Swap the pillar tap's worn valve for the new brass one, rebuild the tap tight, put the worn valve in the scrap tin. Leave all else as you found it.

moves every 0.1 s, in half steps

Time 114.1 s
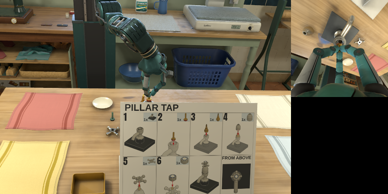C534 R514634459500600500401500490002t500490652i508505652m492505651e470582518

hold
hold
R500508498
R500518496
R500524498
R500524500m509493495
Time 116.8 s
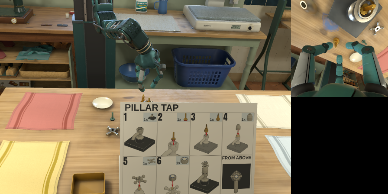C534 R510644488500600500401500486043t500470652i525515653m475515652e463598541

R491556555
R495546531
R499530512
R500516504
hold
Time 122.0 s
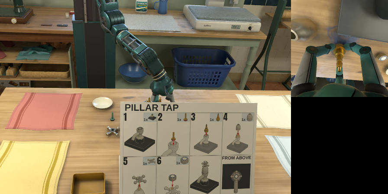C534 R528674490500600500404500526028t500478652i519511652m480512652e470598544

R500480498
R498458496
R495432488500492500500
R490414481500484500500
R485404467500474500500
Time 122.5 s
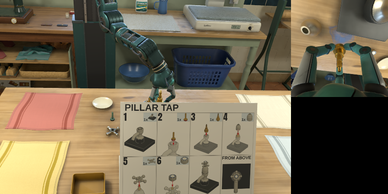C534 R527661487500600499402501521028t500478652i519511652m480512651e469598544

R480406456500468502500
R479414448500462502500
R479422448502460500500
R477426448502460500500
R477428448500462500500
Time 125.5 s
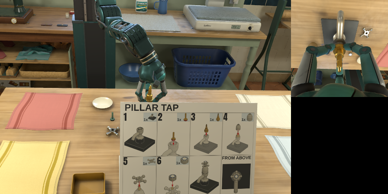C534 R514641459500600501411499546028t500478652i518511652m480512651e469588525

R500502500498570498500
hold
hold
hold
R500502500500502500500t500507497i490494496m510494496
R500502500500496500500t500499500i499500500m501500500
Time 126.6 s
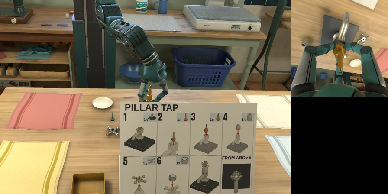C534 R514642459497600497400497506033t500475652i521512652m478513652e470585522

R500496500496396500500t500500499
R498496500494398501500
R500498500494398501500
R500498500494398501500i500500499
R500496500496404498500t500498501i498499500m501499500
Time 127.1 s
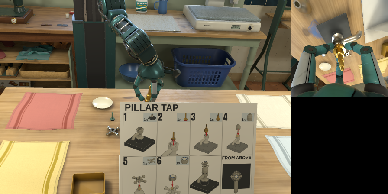C534 R514641459501600491429495430034t500474651i521512652m477513652e475572511

R500498502498438498500t500497501i497498500m503498500
R500498500500474500500i500500501
R498500500500492502500i501501500m503498500
R500500500500504500500t500506499i493496497m505497498
R500500500500538500500t500512496i485491493m512493494
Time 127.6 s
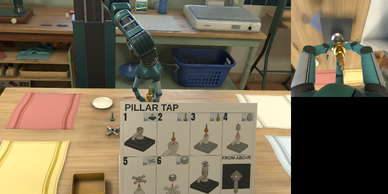C534 R514641459505599491460494408034t500472652i522513653m480512652e477565506

R502500500500574500500t500515494i480488489m517490490
R500500502500598500500i482490491
R502500504500608500500
R502498504500610500500
R502498502498612500500m516491492
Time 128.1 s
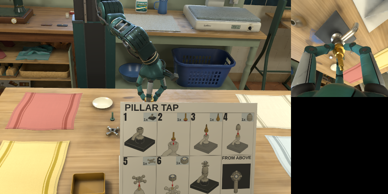C534 R514641459496599491405493468027t500476651i518511651m481511651e472582519

R504500502498612500500
R504498502498612498500
R504498500498612498500
R504498500498610500500t500510496i485491492m514492493
R504498498498580500500t500505498i493496497m507496497
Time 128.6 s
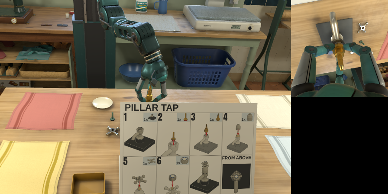C534 R514641459490599499422493562027t500476651i518510652m481511651e473589528

R504498498498538500500t500499500i500500501m499500500
R504498500498480500500i501500500
R502500500500428500500t500498500i501501500m499501500
R500500500500396500500t500499500
R500500498500388500500i499499499
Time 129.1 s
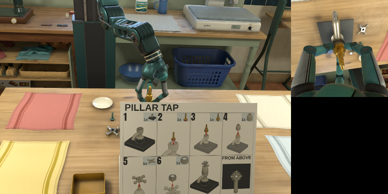C534 R514641460491599496409493540033t500474651i521512652m480512652e472588527

R498500500498388500500
R498500500500388500500t500502500
R500500500500388500500i498499499
R500500498500390500500
R498500498500394500500
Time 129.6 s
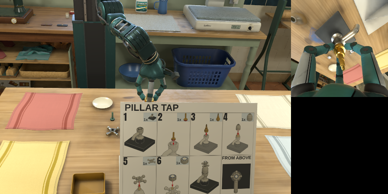C534 R514641459499599489417493445032t500475651i521512652m479512652e473579516

R500498498502398500500i498499499
R500498500502420500500t500498501i499500500m499500500
R500498502502456500500t500504499i494496498m506496498
R498500502500484500500t500510496i487493494m513492494
hold
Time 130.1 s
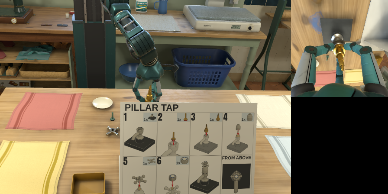C534 R514641459505599491460494409030t500476651i519511651m480512652e477566507

R500498500500516502500t500508497
R500498500500552502500t500508497i488493494
R500498500500584500500m512493494
R500498500500602498500t500509497i488493494m513493494
R500500500500610498500t500510496i486492493m515492493
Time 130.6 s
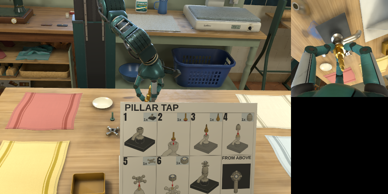C534 R514641459499599490420493440029t500476651i519511651m480511651e473578514

R500500500500612500500t500512495i484491492m517491492
R500498500500612500500
R500500500498612500500
R500500500498612500500m517490491
R500498500500612500500
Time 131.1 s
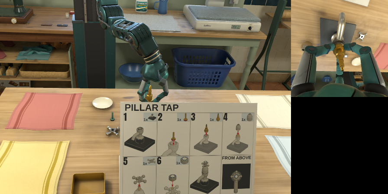C534 R514641459492599494404493526028t500477651i518510651m480511651e472588526

R502498500500602500500
R502498500498562500500
R502498500498522500500
hold
R502498500500500500500
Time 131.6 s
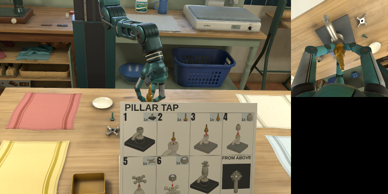C534 R514641459490600499433494574028t500477651i518511651m480511651e474589529

hold
Rt500508497i488493494m512493494
R502498502500502500500t500502499i496498498m504498498
R502498502500492500500t500499500i501500500m499500500
R500500502500452500500t500499500i501501500m499501500
R500500502500412500500t500499500m499501500
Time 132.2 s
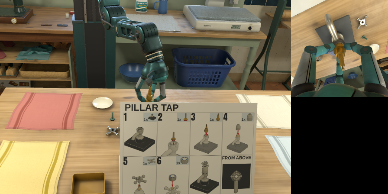C534 R514641459490599499430494571031t500476651i520512652m479512652e473589528

R498500502500394500500t500499500
R498500500500390500500
R498500500500388500500t500501500
R500500500500388500500
R500500500502388500500
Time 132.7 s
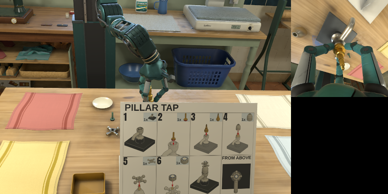C534 R514641459496599490404493474033t500475651i521512652m478513652e471584520

R500500500502390500500
R498500500500396500500
R498500498500404500500t500498501i500500501m500500501
R498498500500434500500i501501501m503498501
R500496502500470500500
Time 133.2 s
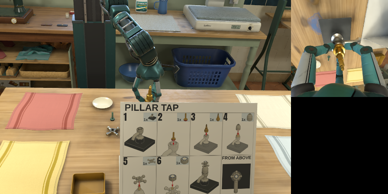C534 R514641459504599490453493412033t500475652i521512652m478513652e477567508

R500500502502490500500t500504499i495497498m505497498
R502500500500500500500t500510496i487492494m511494494
R500500500500530500500t500515494i480489490m518490490
R502500502500568502500t500510496i486492493m513492493
R502500502500594500500t500508497i488493494m511493494
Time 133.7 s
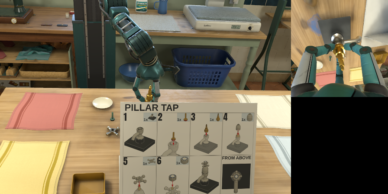C534 R514641459502599490441493420028t500477651i519511652m481511652e475572510

R502500502500606500500t500510496i487492493m513492493
R502500502500610498500t500511495i485491492m515491492
R502500502500612500500t500513495i483490491m517490491
R502500502500612500500
R502500500498612500500
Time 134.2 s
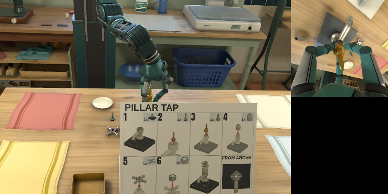C534 R514641459493599493400493504028t500478651i519511651m481511652e471586523

R502498500498612500500
R502500500498612500500
R502500500498588500500t500507497i491495496m508495496
R502498500498548500500t500500499i499500500m500500501
R502498500498492500500t500499500i501500500m499501500
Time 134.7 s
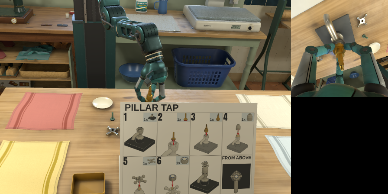C534 R514641459490600500433494574029t500477651i520511652m480511652e474589529

R500500500498436502500t500498500i501501500m499501500
R500500500498400502500i501500499m498501499
R500500500500390500500t500499500
R498500500500390500500
R498500500500388500500
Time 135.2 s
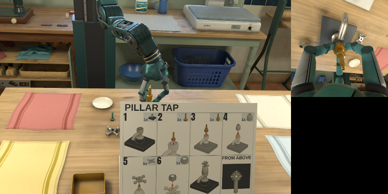C534 R514641460493599492400493506034t500475652i522513651m478513652e471587524

R498500498500388500500t500501500
R500500498502388500500
R500500498502392500500
R500498498500398500500
R498498500500414500500t500502501i499499501m502499501
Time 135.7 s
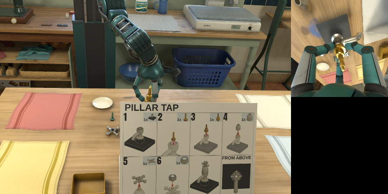C534 R514641459503599489440493421034t500475652i522513651m478513652e475573511

R500498502500448500500t500503501i498499501
R500498500502480500500t500498501i498499501m503498501
R498500500500496500500t500501499m501499499
R498500498500510500500t500506497i493496497m508495496
R500500500500546500500t500511496i489494495m512493494
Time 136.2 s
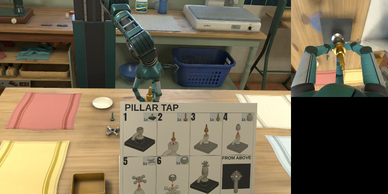C534 R514641459505599490458493410031t500476652i521512653m480512652e477567507

R502500500500580500500t500508497i491495495m508495496
R502500500500600500500t500509497i491495496m510494496
R500500500500608500500t500510496i489494494m512493494
R500500500500612500500t500511496i488493494m513493494
R500500500500612500500t500512495i486492493m514492493
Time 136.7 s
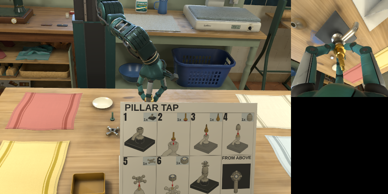C534 R514641459496599491404493473029t500477652i519511652m481511652e472583519

R500500500500612500500t500514494i484491492m516491492
R500500500498612500500i483491491m517490491
R500500500498610500500
R500498500498606500500
R500498500498572500500
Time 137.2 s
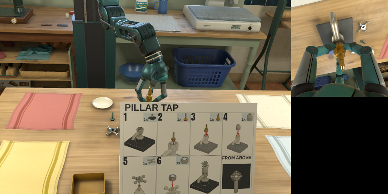C534 R514641459490600498419494558028t500477652i519511652m481511652e473589528

hold
Rt500512495i486492493m515492493
R500498500500500500500t500509496i489494495m511494495
Rt500508497i491495496m509495496
R500498502500502500500t500503499i496498499m504498499
R500498502500498502500t500499500i500500499m500500499
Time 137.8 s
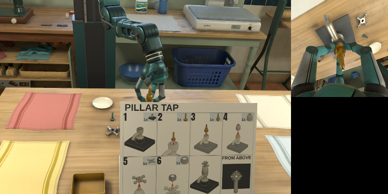C534 R514641459491600499434494575029t500477652i520511652m480511652e474589529

R500500502500462502500t500499500i501500500m499500500
R498500502500418502500t500499500i501501500m499501500
R498500502500394500500t500498500i501501500m498501500
R498500500500390498500
R498500500502388498500
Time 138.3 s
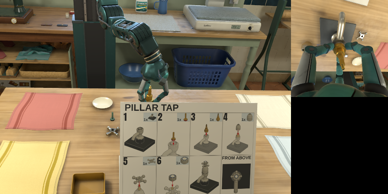C534 R514641460492599493402493517035t500474652i522513652m478513652e471588525

R498500500500388500500i500500499
R500500498500388500500
R500500500500390500500i501501500m499501500
R500498500502396500500t500499500
R498498498502404500500
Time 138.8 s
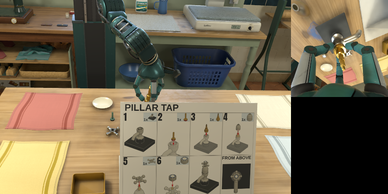C534 R514642460501599489431493428036t500474652i523513652m477513652e474575513

R498498498500426500500t500505500i497498501m503498501
R500498500500460500500t500505500
R500500502
R500498502500498500500t500502499i497498499m503498499
R500500500500518500500t500508497i490494495m510494495
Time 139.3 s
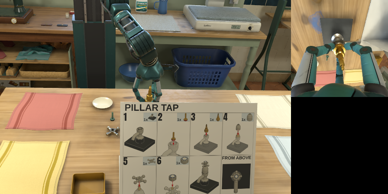C534 R514641459505599490460493409031t500477653i521512653m479512653e477566507

R500502500500554500500t500513494i483490491m517490491
R502500500500584500500i485491492
R502500502500600500500m515491492
R502500500500608500500t500513494i484491491m516490491
R502500500500612500500m517490491
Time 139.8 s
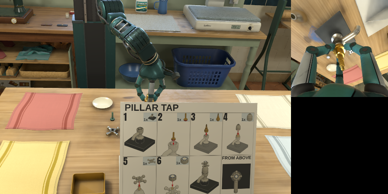C534 R514642459497599490410493457028t500478652i519511652m480511652e472581517

R502498500500612500500
R502498500498612498500
R500500500498612498500
R500498500500612500500
R502498500500602500500t500510496i489493495m512493494
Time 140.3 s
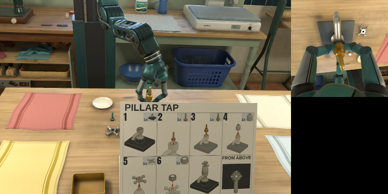C534 R514642459491600497416493553028t500478652i519511651m480511652e472589527

R502498500498564500500t500503499i497498499m504498499
R502498500498514500500t500499500i501500500m499500500
R500500502500456500500t500499500m499501500
R500500502502412502500t500498500i501501500m499501500
R500500502500392502500t500498500m498501500
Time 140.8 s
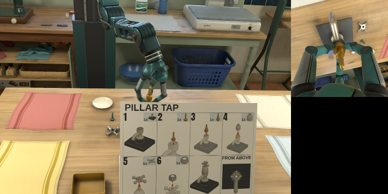C534 R514641459490599497419494559032t500476652i521512652m479512652e472589528

R500500502500388500500
R498502502500388498500i501500499
R498500500502388500500
R498500500502390500500
R500498498500390500500
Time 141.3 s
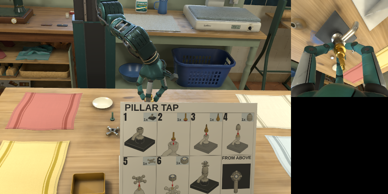C534 R514641460497599489411493455035t500474652i522513651m477513652e472581518

R500500498500396500500
R498498498500404500500t500501500i501500501m501499500
R498498500502434500500t500504500i498499501m504498500
R500498502502468500500
Rt500499500i497498500
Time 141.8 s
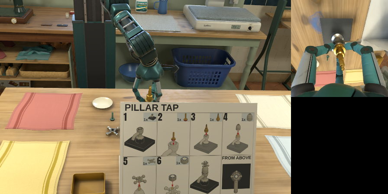C534 R514641459505599491459494409032t500476653i521512652m479512653e477566507

Rt500502499i498499499m503498498
R500500498500530500500t500508497i491495496m511494495
R500500500500566500500t500512496i487493494m514492493
R500500500500590500500t500509497i490494496m511493495
R500500500500602500500t500510496i489494495m513492494
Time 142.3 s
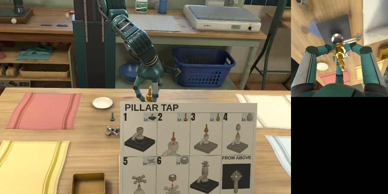C534 R514641459502599490435493424028t500477652i519511652m480511652e474575513

R500500500500610500500t500511496i487493494m515491493
R500500500500612500500t500513494i486492492m517490491
R500500500498612500500t500514493i484491491m518489490
R500500502498612500500
R500500502498612500500i484491492
